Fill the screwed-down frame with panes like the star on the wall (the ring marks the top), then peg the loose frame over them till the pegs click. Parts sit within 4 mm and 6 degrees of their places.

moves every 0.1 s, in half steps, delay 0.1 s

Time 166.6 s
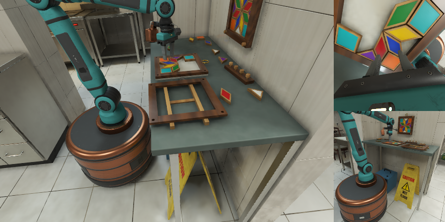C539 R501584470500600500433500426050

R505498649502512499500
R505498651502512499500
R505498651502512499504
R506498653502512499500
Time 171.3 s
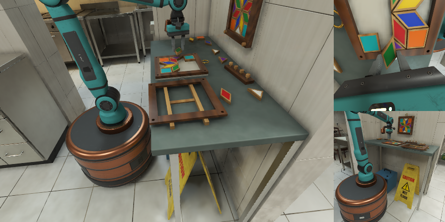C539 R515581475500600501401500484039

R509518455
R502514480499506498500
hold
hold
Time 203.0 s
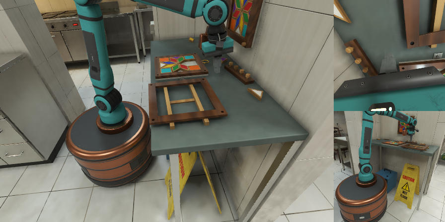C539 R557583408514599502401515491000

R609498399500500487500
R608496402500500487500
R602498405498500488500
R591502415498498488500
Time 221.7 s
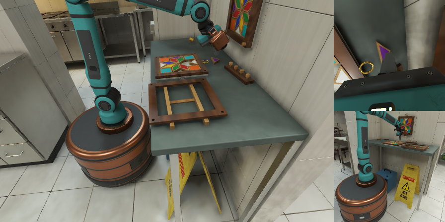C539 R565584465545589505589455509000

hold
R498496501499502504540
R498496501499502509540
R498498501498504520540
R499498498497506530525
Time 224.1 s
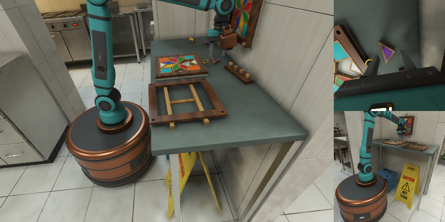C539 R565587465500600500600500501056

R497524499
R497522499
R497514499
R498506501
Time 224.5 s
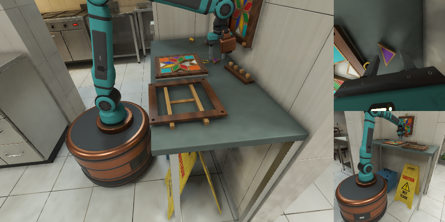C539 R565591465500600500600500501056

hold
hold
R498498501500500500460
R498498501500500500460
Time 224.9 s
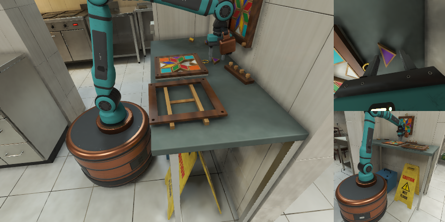C539 R565592465500600500600500501053

R498498501500500500460
R498498501500500500490
R498492501500500500490
R498482501500500500490
R498464501
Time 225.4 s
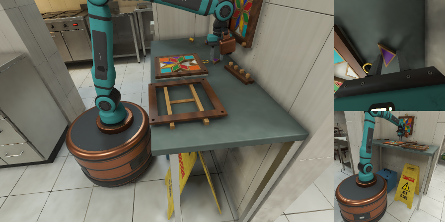C539 R565591465500600500600500501039

R495444497500496500500
R486438494500488500500
R475448487500478500500
R462464480500468500500
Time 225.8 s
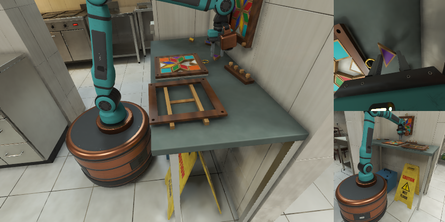C539 R564584464500600500600500504039

R452480475500458500500
R447490470500452500500
R444496469500450500500
R442498468500450500500
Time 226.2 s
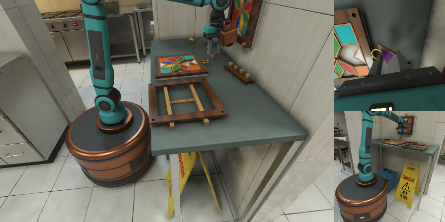C539 R557581460500600500596500527039

R442498470500450500500
R442498470500448500500
R442496470500448500500
R442498470500448500500
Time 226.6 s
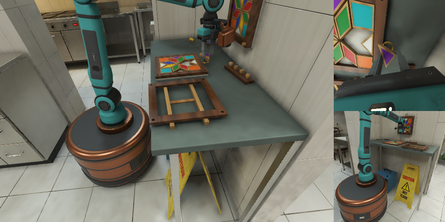C539 R548581455500600500585500552039

R442496470500450500500
R444498467500450500500
R444496469498450501500
R444498469498448501500
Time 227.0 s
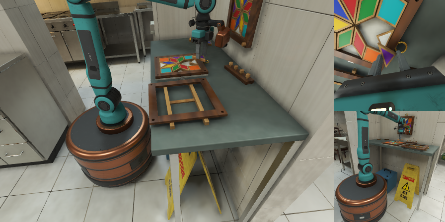C539 R539581450500600500567500574039

R442498470500448500500
R442498470500448500500
R442498470500450500500
R442496470500450500500
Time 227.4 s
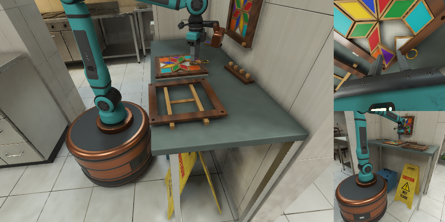C539 R530581445500600500543500590039

R442498470500450500500
R442498470500448500500
R444498469500448500500
R449502472498454501500
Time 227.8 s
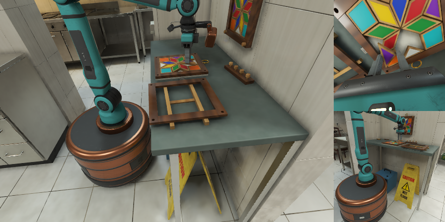C539 R521581440500600500516500599039

R457510476498462501500
R467516483500472500500
R480518489500482500500
R488514495
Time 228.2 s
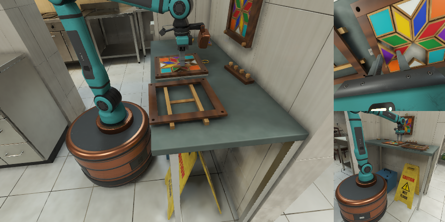C539 R515583436500600500495500600039

hold
hold
hold
hold
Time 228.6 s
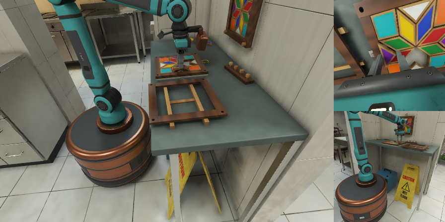C539 R514584436500600500492500600039

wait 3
R500502500
R500506500
R500512500
R498514501
R498514501
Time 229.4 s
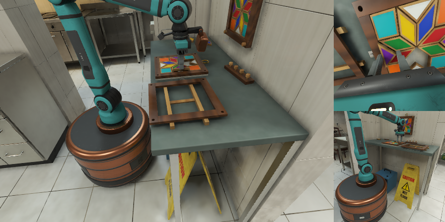C539 R515586436500600500493500600039

R498514501
hold
R498506501500500500510
R498502501500500500505
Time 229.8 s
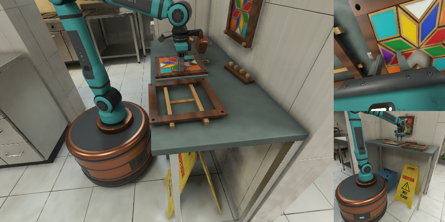C539 R515588436500600500493500600040

hold
hold
R498496501
R497488503
R499478509
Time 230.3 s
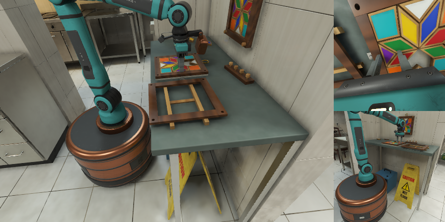C539 R515588436500600500493500600044

R503470530500506500500
R510468560500514500500
R518476593501524502500
R525484620501530502503
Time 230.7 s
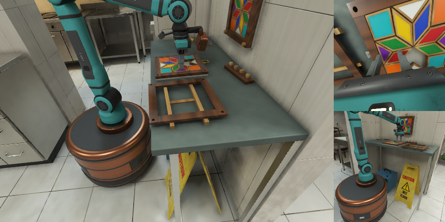C539 R516584441500600500497500600044

R528492638501534502500
R530496644501534502500
R529498646501536504500
R529498648503536503500
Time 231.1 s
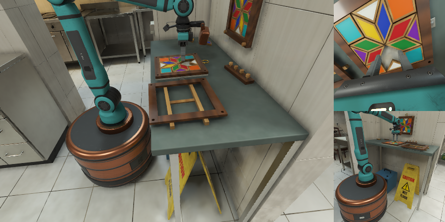C539 R520583462498600500515501599047

R529498648503536503500
R529498648503536503503
R529498648503536503500
R531498647503536503500
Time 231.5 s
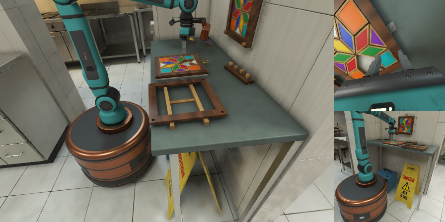C539 R525583486496600501534501594050

R531500647503536501500
R531500645503536501500
R529498646503536501500
R529498646505536503503
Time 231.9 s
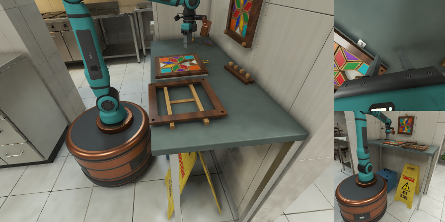C539 R530583509495600502552501585050

R529498648505536503500
R531498645505534503503
R531498645503534503500
R531498645503536503500
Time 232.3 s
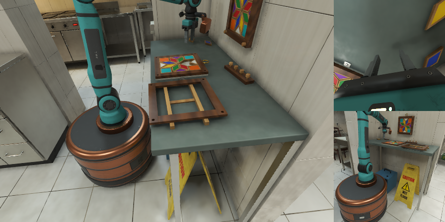C539 R535583529495600504566500575054

R531498645505536503500
R530500644504536501500
R526502630504532501503
R522508612504528501500
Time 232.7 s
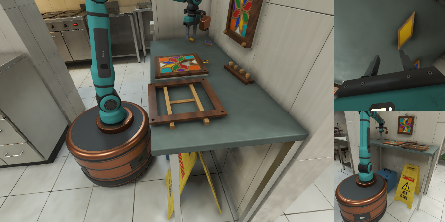C539 R541583555495600507581500559057

R516510579503520501500
R508510546
R504506520
R500502506502502499500
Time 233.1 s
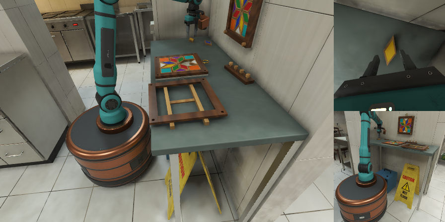C539 R543585568495600508587500550057

hold
hold
hold
hold
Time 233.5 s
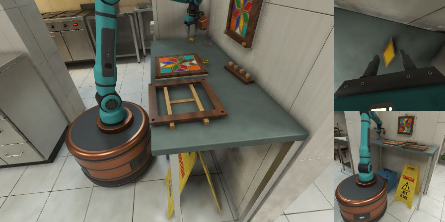C539 R543586569495599509587500549057

hold
hold
R499496496
R498496494
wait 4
R499504496
R496510495
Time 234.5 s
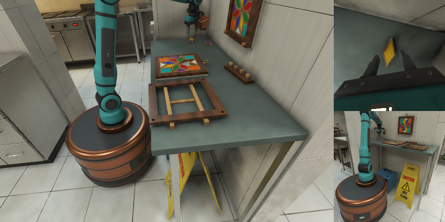C539 R543586568495599509587500549057

R496518493
R495522491
R496522493
R498520494
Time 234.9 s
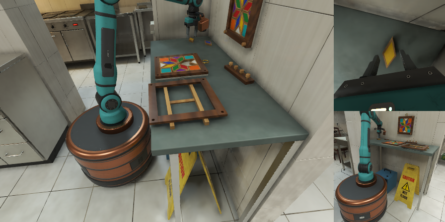C539 R543589568495599509587500549057

R499514496
hold
hold
R497498499
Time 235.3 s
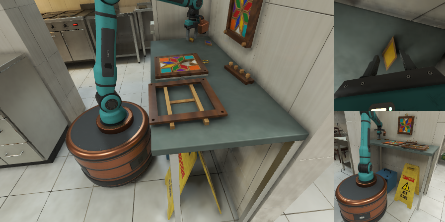C539 R543591567495599509587500549057

R497498499500500500460
R497498499500500500460
R499498498500500500460
R499496498500500500490
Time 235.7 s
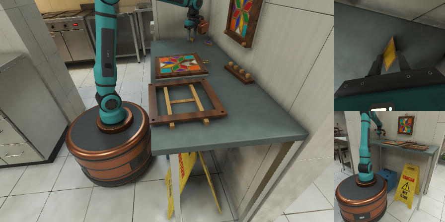C539 R543591567495599509587500549039

R499492498500500500490
R497480499500500500490
R497464497500502500500
R497444490502504499500
R493438471502510499500
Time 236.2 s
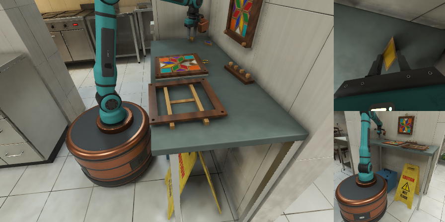C539 R543587567495599509587500549039

R488446443500518500500
R485462410500528500500
R481480384500536500500
R475490367500542500500
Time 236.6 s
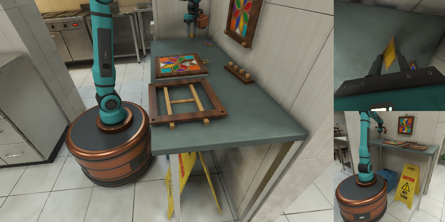C539 R541581556496599510593500537039

R475494359500546500500
R474496357498548501500
R474498357498548501500
R474498357498546501500
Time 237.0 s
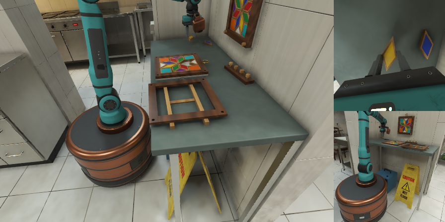C539 R537580534499599511599500512039

R474498357497546499500
R474498357497546499500
R474498357499546498500
R474498357500546500500
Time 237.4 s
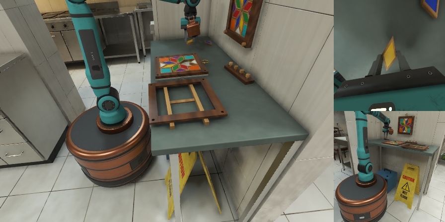C539 R533580511502599511599500486039

R474498355500548500500
R476498357498548501500
R474498357498548501500
R474498357498546501500
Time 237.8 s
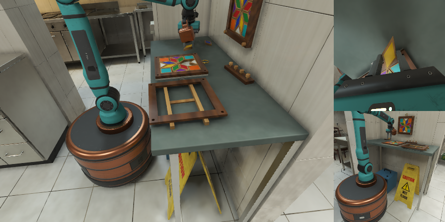C539 R530580488505599510592500461039

R475498359498546501500
R477502371498542501500
R481510391498536501500
R486518423498526501500
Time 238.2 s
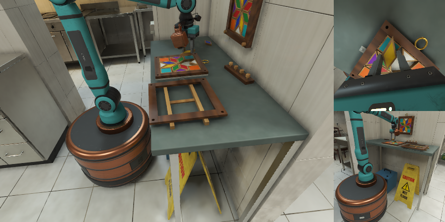C539 R526581467506599509580500440039

R492520454
R496514480
R498508494
hold
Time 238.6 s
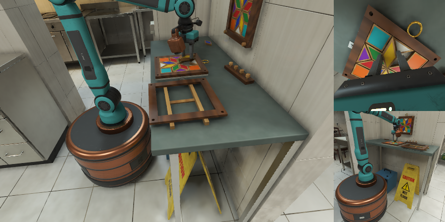C539 R525584462507599508576500435039

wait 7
R499498503
hold
hold
hold
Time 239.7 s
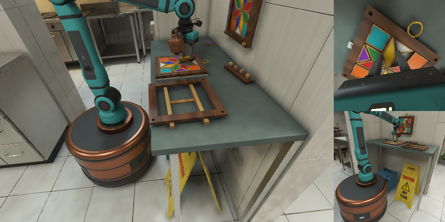C539 R525584462507599508576500436039

R496502501
R494506502
R494512502
R496514501
R498514501500502500500
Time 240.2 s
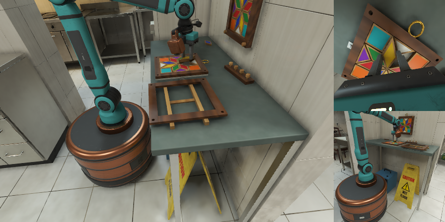C539 R525586462507599508576500436039

R498512501
R498510501
R498506501500500500510
R498502501500500500504
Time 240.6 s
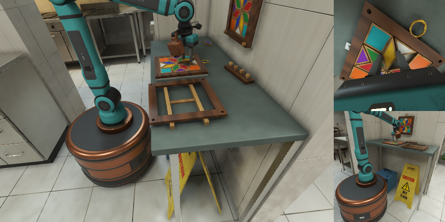C539 R525588462507599508576500435039

hold
hold
hold
R498490501
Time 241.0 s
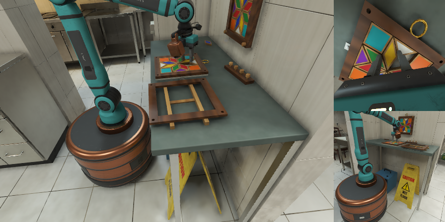C539 R525588462507599508576500435043

R502480506500498500500
R512470524500494500503
R523468547498490501504
R540476575498484501500
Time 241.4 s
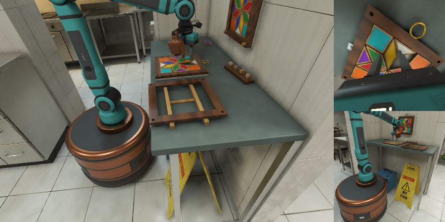C539 R526585465506599508578500437043

R551486597496480501506
R558494614496476501500
R560496620497474503500
R561498621499474503500
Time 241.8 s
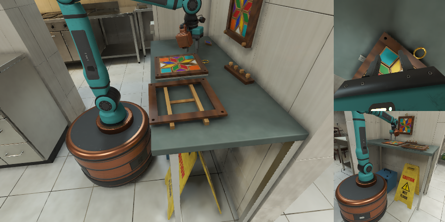C539 R535583481504600506584499447049

R563498621499474503505
R563498621498474501500
R563498621496474501500
R563498621496474501500
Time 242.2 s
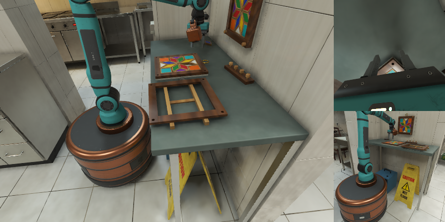C539 R546583500502600504591500459054

R561498621496476501504
R563498621498476501500
R563498621498476501500
R563498621498474501500
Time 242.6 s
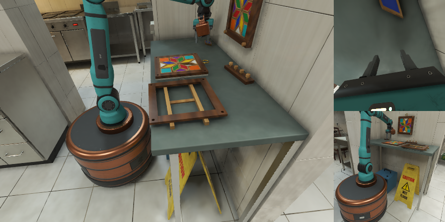C539 R556583520501600502596500472058

R560498618496474501504
R554502607497476499500
R544508589497482499500
R531510559500488500500
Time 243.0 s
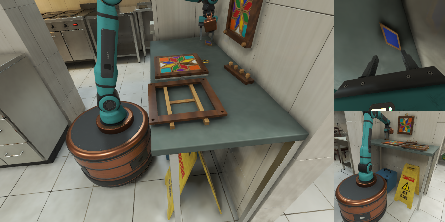C539 R565584538500600500599500485062

R517510535500492500500
R508508512
R501502504
hold
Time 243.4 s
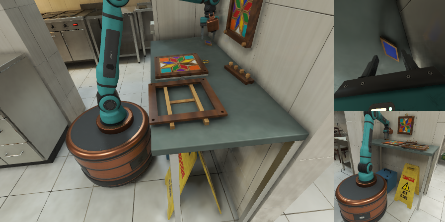C539 R568586542500600500599500489062

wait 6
R499496496
hold
hold
R499504496
R499512496
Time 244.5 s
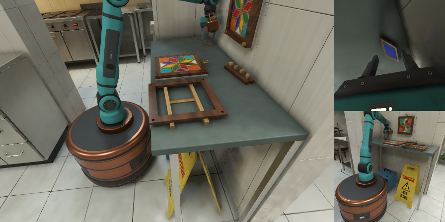C539 R568586542500600500599500489062

R497520499
R497524499
R497522499
R499520498
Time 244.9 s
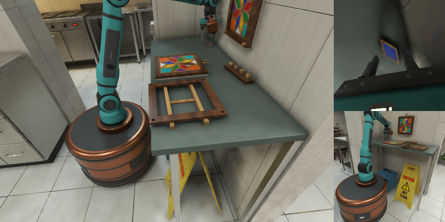C539 R568589542500600500599500489062

R499512498
R499506498
hold
hold
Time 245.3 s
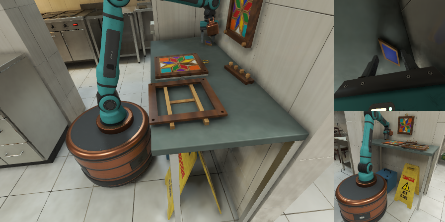C539 R568591542500600500599500489062

R497498499500500500460
R497498499500500500460
R497498499500500500460
R497498499500500500460
